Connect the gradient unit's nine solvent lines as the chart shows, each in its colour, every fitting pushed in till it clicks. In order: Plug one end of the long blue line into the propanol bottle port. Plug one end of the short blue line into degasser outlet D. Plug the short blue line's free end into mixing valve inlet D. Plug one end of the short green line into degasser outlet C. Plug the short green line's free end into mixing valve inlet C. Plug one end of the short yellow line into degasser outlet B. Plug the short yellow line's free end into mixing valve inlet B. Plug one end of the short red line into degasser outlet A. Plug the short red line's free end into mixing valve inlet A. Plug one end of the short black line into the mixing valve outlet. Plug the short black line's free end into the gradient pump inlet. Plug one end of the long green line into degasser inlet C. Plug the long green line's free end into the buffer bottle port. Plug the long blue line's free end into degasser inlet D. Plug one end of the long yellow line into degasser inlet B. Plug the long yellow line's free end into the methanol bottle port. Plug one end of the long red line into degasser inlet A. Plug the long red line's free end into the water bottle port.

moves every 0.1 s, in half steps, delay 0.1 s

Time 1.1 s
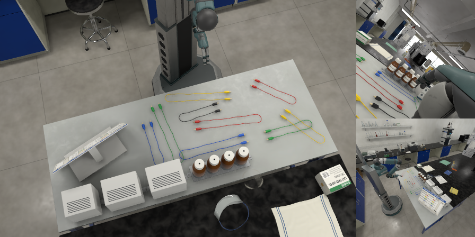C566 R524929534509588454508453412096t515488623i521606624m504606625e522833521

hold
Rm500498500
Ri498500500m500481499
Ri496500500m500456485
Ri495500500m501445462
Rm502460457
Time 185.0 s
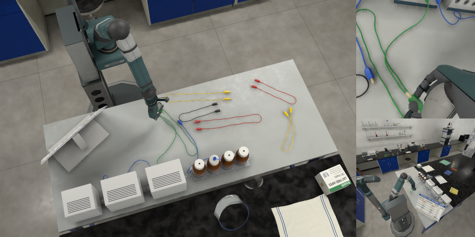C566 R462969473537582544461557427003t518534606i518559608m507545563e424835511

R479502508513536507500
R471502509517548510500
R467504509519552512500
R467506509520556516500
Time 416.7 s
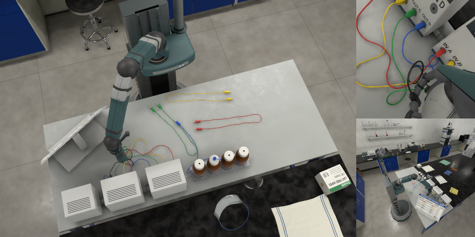C566 R405966412467582547541557429002t518535606i518559608m507545562e433853472

R445490471485438513500t502517490i504484490
R445492471485438515500i504483490
R445492471485438517500i503484490
R445492471488440521500t501513493i503487493
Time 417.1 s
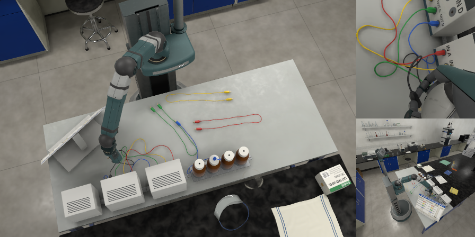C566 R393964405443580518563557447002t518535606i518559608m507545562e431853473

R443492471488440523500t500510495i502490495m500500499
R443492471490440525500t500509495
R445494469490440527500t500510494m500499500
R445494465490442529500t501510495m500500501
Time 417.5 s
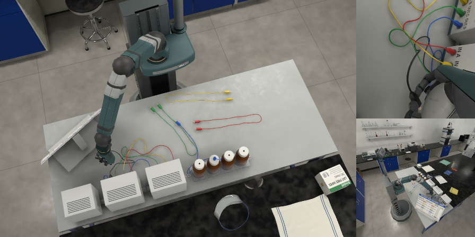C566 R381962397430569484570565472002t518535606i519559608m507545562e428854474

R447494464493444531500t501512494i501489494
R449494462495444533500t501514492i502487492
R450494460495444535500t501516491i503485491
R454496456497446536500t502518490i504483490
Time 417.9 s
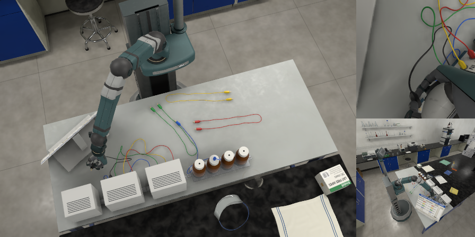C566 R372961389428554456562578493002t518535606i518558608m507545563e425856474

R462496453497448536500t502520488i504482488
R474500456499454534500i504481487
R486500459498462528500
R498500458500474518500
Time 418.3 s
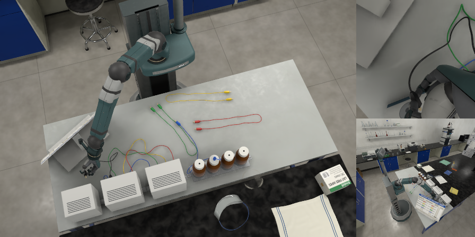C566 R365960377438535429539592512002t518535606i519559608m507545563e422863471

R509500459501486508500t501517491i503484490m500500499
R508500473t500513493i502487492
Rt500509496i501490495
hold
